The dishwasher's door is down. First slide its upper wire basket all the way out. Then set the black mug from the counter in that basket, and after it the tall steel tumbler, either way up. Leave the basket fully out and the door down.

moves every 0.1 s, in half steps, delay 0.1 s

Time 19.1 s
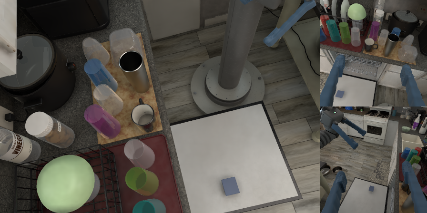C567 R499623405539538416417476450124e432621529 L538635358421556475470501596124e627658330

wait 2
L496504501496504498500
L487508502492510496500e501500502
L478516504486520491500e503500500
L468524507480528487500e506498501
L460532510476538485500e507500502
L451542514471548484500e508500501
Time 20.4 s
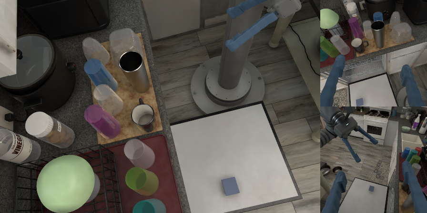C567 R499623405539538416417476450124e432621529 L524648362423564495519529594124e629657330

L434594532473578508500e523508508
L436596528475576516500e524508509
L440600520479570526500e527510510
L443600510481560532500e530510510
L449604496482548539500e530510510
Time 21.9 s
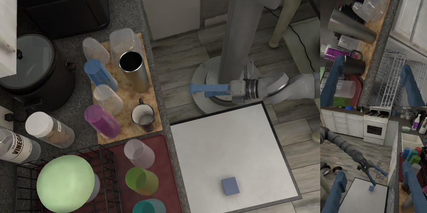C567 R499623405539538416417476450124e432621529 L505713346408536516539589523124e644663336

L576616415456476491500
L576602425460478490500
L569584438466482488500
L560568453473486488500
L543548468480490490500
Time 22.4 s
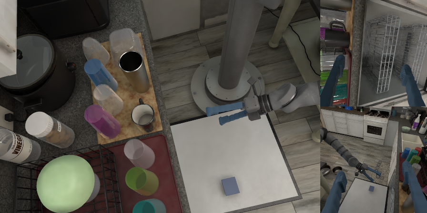C567 R499623405539538416417476450124e432621529 L519735330409540490540591502124e648663338

L527530480
hold
hold
hold
hold
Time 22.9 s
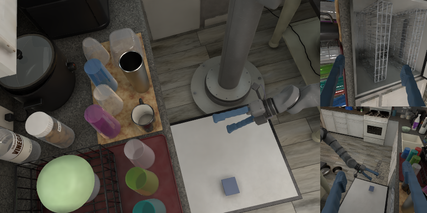C567 R499623405539538416417476450124e432621529 L525742326412543482544589496124e649663339

L486508495499498498460
L472518489500496497460
L443536478502492496460
L420554470502488496460
L400568463502484493460
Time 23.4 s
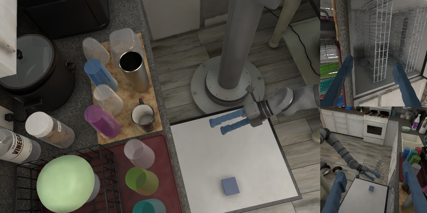C567 R499623405539538416417476450124e432621529 L519745323413544480546589497076e644664336

L387576460502482493460
L382578456501482492461
L379580456502482493500
L377576452502482493500
L375574454502482493500
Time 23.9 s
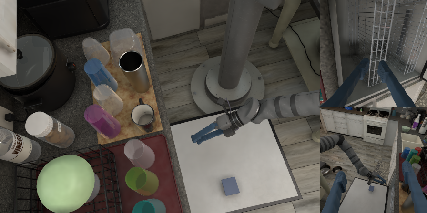C567 R499623405539538416417476450124e432621529 L497760315417548472549587504020e615671329

L371568452501484494500
L370564450501484494500
L373560450501486494500
L377554452
L392550463500492497500
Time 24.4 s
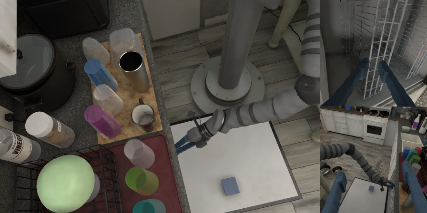C567 R499623405539538416417476450124e432621529 L472774304422552465552585510020e586681332

L410544473
L430538483
L448532487
L468522491
L484512495
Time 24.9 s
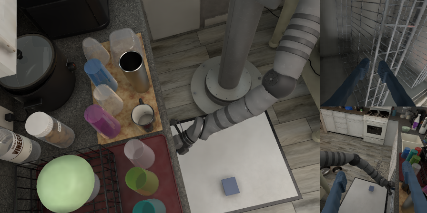C567 R499623405539538416417476450124e432621529 L456782300423552463552584511020e567692343

hold
L499502498500498500480
hold
hold
hold
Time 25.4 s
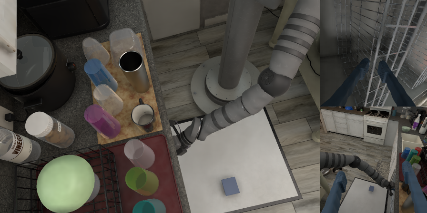C567 R499623405539538416417476450124e432621529 L454783299424552462552584512016e564695346

hold
hold
hold
L512500503
L528500507
L555500514500500497500
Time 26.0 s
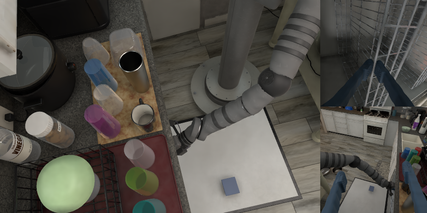C567 R499623405539538416417476450124e432621529 L455783299424552462552585512004e564695345

L580500517
L607502522501502494500
L625502526
L637502530502502493500
L643502530502500493500
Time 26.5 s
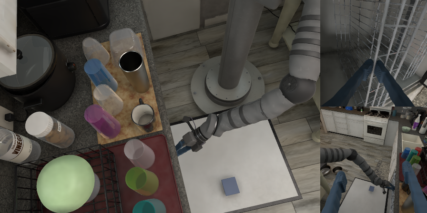C567 R499623405539538416417476450124e432621529 L473783303425554462554584511004e578689337

L646502531502500493500
L646502531502500493500
L646502531
L644502529501500494500
L644502529501500494500
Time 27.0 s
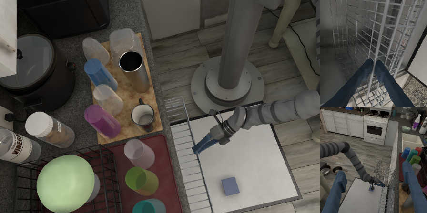C567 R499623405539538416417476450124e432621529 L502783310426557463557581512004e602683331

L647502530502500493500
L647502530502500493500
L647502530
L647502530501500494500
L646502528501498494500e620480537
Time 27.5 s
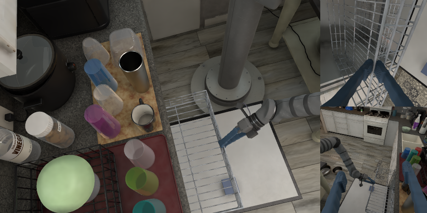C567 R499623405539538416417476450124e432621529 L530783316428559464559579513003e626679333

L639502526501498494500e618482544
L628502524501498494500
L607502520
L586502515501498494500
L566502511
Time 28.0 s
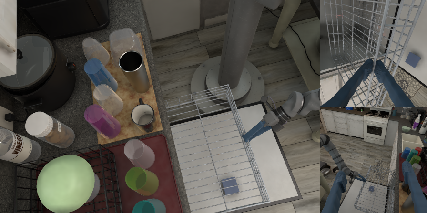C567 R499623405539538416417476450124e432621529 L555783321430562464561578513003e648675341

L550502507
L534502505
L518502501499500498500
hold
hold
hold
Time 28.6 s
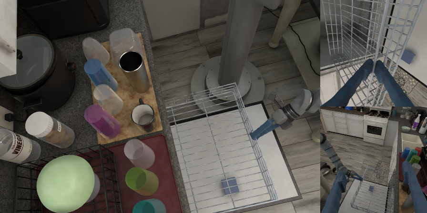C567 R498623405539538416417476450124e432621529 L562783323431562464562577513003e654673344

L512502499499500498524
hold
hold
hold
L503498498500498500500
L499500498
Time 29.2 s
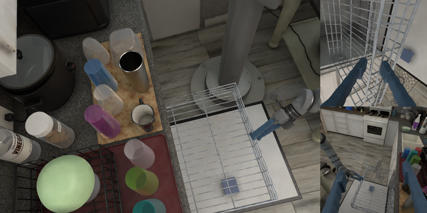C567 R499623405539538416417476450124e432621529 L564783323431563464563577513030e655673344

L500498500
L510490503
L521478504503500500500
L524452505508500504500
L514430505516500508500
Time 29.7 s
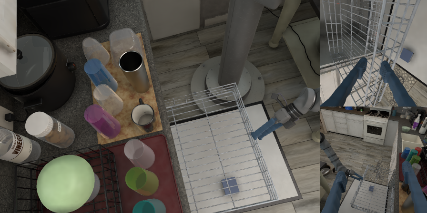C567 R499623405539538416417476450124e432621529 L565781323431563464563577514030e656671345

L478414501525500514500
L443408498534498519500
L415406494541498522500
L403406490547498522500
L396402488547498520500
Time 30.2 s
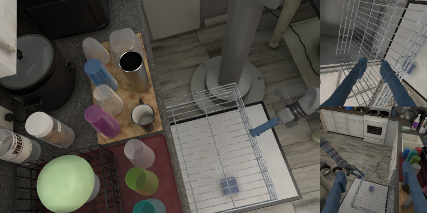C567 R499623405539538416417476450124e432621529 L558764323425561475554578531030e664664350

L392402489549498518540
L387398490548498514540
L387398490547498510540
L388398487545500506540
L389402488546500501540
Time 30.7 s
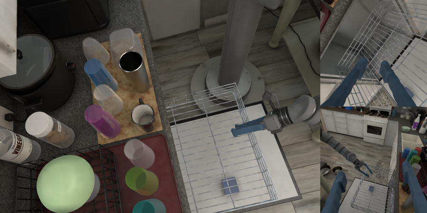C567 R499623405539538416417476450124e432621529 L536745320419558494545569557035e657661344

L389404488546500498540
L386404488545500494532
L386404488543500490500
L386404488542500489500
L386404488542500489500
